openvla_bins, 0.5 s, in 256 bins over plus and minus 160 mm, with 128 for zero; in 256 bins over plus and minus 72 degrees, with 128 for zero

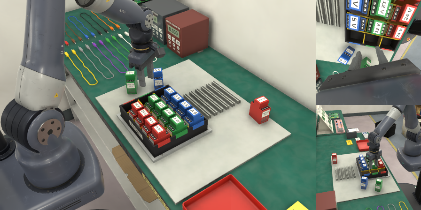R -39 -90 1069, 8 76 64, -50 59 -64, 43. Base. Camera 756, -7 -76 -65

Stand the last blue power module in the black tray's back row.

152 81 185 124 90 96 101 128 128 128
